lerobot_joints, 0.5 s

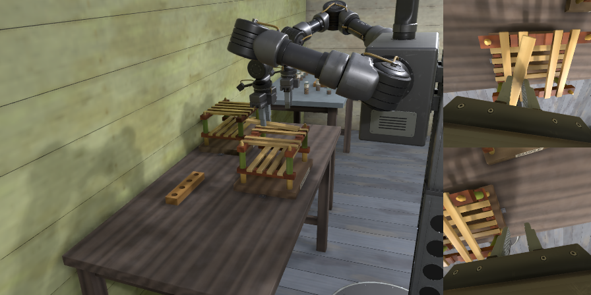R joints 117 39 -122 110 -70 15 -26, 500 -301 240, -1 0 -100, 7 -100 0, 31. L joints 109 6 -104 99 -69 18 -7, 486 12 261, -3 -11 -99, -20 -97 11, 21. Torso joints 763. Base. Camera -25 1315 715, 44 -82 -37, -89 -45 -6
{"right_j1.pos": 116.7, "right_j2.pos": 38.7, "right_j3.pos": -121.7, "right_j4.pos": 110.2, "right_j5.pos": -69.9, "right_j6.pos": 14.8, "right_j7.pos": -25.9, "right_grip.pos": 28, "left_j1.pos": 109.2, "left_j2.pos": 6.4, "left_j3.pos": -103.6, "left_j4.pos": 98.6, "left_j5.pos": -69.1, "left_j6.pos": 18.4, "left_j7.pos": -7.3, "left_grip.pos": 19, "t1.pos": 763.4, "forward.pos": 0.0, "left.pos": 0.0, "turn_left.pos": 0.0}

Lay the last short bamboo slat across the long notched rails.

{"right_j1.pos": 116.8, "right_j2.pos": 38.5, "right_j3.pos": -121.6, "right_j4.pos": 110.2, "right_j5.pos": -69.9, "right_j6.pos": 14.8, "right_j7.pos": -25.7, "right_grip.pos": 28, "left_j1.pos": 103.2, "left_j2.pos": -3.9, "left_j3.pos": -105.3, "left_j4.pos": 86.9, "left_j5.pos": -66.4, "left_j6.pos": 13.2, "left_j7.pos": 5.8, "left_grip.pos": 0, "t1.pos": 763.3, "forward.pos": 0.0, "left.pos": 0.0, "turn_left.pos": 0.0}
